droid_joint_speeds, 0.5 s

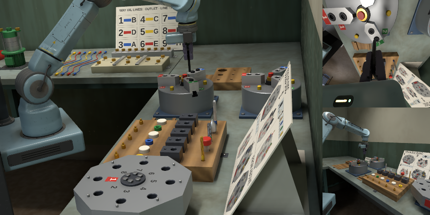R joints -6 40 -51 79 6 90 46, 578 -221 217, 1 1 -100, 87 -49 1, 7. Torso joints 457. Base. Camera -163 -1643 622, 37 86 -35, 90 -42 -9

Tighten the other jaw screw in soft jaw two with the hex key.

[0.32, -0.14, 0.60, -0.04, -0.35, -0.12, -1.77, 1.00, 0.002, 0.000, 0.000, 0.000]
